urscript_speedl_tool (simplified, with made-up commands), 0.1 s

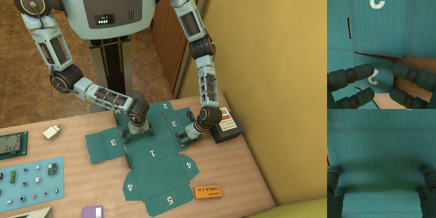R -20 901 390, 0 100 0, 93 0 36, 112, tips 19 -67 131, 19 66 131, -19 66 131, -19 -67 131. L 198 904 369, -28 95 -11, 89 30 35, 19, tips 19 19 111, 19 -17 109, -19 -17 109, -19 19 110. Base. Camera 915, 9 86 51, 99 -11 0

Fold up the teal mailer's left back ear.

right: speedl(in_tool([0.000, 0.000, 0.000, 0.00, 0.00, 0.00]), a=5)
right: rq_move(22)
right: set_thumb([0.000, 0.000, 0.000])
right: set_index([0.000, 0.000, 0.000])
right: set_middle([0.000, 0.000, 0.000])
right: set_ring([0.000, 0.000, 0.000])
left: speedl(in_tool([0.001, -0.090, -0.068, 0.03, -0.01, 0.00]), a=5)
left: rq_move(245)
left: set_thumb([0.000, 0.000, 0.000])
left: set_index([0.000, 0.000, 0.000])
left: set_middle([0.000, 0.000, 0.000])
left: set_ring([0.000, -0.011, -0.008])
set_base([0.000, 0.000, 0.00])
